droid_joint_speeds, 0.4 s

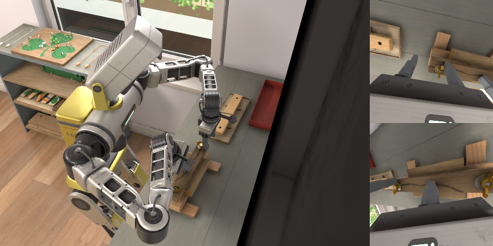R joints 85 27 -91 135 -120 79 119, 316 5 115, 31 32 -89, -9 -93 -37, 0. L joints 77 47 -74 121 -94 100 64, 364 160 122, 0 0 -100, -16 -99 0, 66. Torso joints 391. Base. Camera 532 -759 1115, -20 69 -69, 96 28 0

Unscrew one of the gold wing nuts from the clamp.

[0.00, 0.00, 0.00, 0.00, 0.00, 0.00, 0.00, 1.00, -0.07, 0.34, 0.07, 0.43, 0.08, -0.02, 0.06, 0.41, 0.000, 0.000, 0.000, 0.000]
